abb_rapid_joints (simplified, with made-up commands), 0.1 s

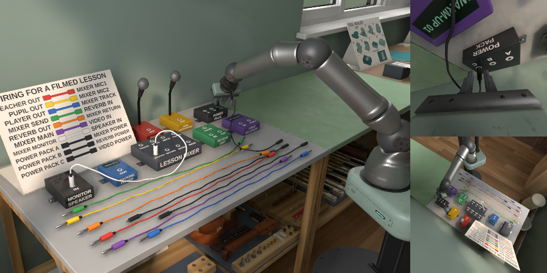R joints 25 46 -38 84 1 26 42, 430 -594 70, 1 -65 -76, 100 2 0, 24. Torso joints 329. Base. Camera 994 938 687, -28 -86 -43, -95 30 3
MoveAbsJ [25.1,45.5,-38.4,83.7,1.1,25.7,41.8], v10, fine, tool0;
g_MoveTo 23.6;
Set_torso [328.5];
Set_base [0.0,0.0,0.0];

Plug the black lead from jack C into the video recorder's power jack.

MoveAbsJ [22.7,42.7,-39.9,85.1,0.3,27.4,42.2], v150, fine, tool0;
Set_base [0.0,-0.1,0.0];
